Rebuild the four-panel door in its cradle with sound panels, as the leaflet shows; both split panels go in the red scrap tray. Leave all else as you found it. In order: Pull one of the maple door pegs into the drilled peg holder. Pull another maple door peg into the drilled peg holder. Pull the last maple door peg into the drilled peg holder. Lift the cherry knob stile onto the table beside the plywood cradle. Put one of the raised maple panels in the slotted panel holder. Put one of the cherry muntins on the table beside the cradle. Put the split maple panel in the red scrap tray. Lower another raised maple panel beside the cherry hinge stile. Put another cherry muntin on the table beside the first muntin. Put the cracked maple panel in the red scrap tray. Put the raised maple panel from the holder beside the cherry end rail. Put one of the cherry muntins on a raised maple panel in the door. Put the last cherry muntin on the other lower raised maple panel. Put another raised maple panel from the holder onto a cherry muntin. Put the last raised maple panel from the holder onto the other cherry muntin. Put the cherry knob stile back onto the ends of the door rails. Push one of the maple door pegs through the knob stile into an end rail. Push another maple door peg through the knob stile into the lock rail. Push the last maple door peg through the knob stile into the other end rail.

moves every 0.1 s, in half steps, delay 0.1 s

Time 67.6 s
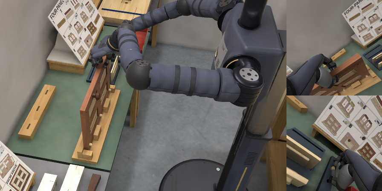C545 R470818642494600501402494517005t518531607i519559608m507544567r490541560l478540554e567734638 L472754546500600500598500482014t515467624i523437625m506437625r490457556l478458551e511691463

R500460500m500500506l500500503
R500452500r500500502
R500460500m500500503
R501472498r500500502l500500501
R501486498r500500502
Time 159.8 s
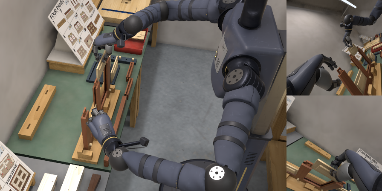C545 R472746545488599499403489522001t515537624i524553626m506554625r490543556l478542551e535725610 L476751464467570564532572438035t515478625i524428626m506428625r491460566l479461560e566715385

R500536500
R499560502
R499576502
R502586501e520534505
R502588501e518532502
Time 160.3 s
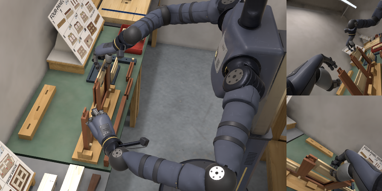C545 R472763545489599499403489522001t514537624i524553626m506554625r490543556l478542551e539733611 L476751464467570564532572438035t515478625i524428626m506428625r491460566l479461560e566715385

R500588500e520534498
R500584500e520534496
R502572501e517528495
R502558501
R502540501
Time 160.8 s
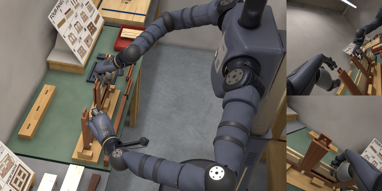C545 R472784545489599499403489522001t514537624i524553626m506554625r490543556l478542551e544741610 L476751464467570564532572438035t515478625i524428626m506428625r491460566l479461560e566715385

R500526500
R500516500
R501508498
hold
hold
